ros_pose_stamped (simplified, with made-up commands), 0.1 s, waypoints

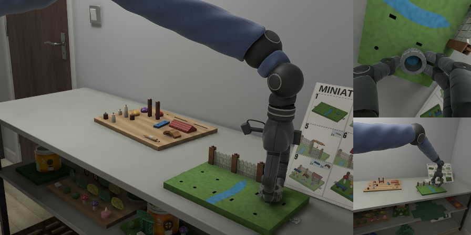R 237 -1217 48, 0 2 -100, 100 9 0, 44, tips 0 -33 176, 15 34 178, -15 33 178. Base. Camera -589 -1388 475, 85 44 -30, 47 -88 2
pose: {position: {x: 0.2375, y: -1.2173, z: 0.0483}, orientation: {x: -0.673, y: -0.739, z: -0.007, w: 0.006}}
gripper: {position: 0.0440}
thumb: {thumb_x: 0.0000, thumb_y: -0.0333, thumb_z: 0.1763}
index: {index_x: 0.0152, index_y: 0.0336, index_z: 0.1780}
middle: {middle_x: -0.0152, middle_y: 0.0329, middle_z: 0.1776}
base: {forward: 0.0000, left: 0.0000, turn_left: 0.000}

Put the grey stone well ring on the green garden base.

pose: {position: {x: 0.2369, y: -1.2175, z: 0.0441}, orientation: {x: -0.673, y: -0.739, z: -0.007, w: 0.006}}
gripper: {position: 0.0299}
thumb: {thumb_x: 0.0000, thumb_y: -0.0216, thumb_z: 0.1736}
index: {index_x: 0.0152, index_y: 0.0237, index_z: 0.1761}
middle: {middle_x: -0.0152, middle_y: 0.0239, middle_z: 0.1756}
base: {forward: 0.0001, left: 0.0007, turn_left: 0.001}
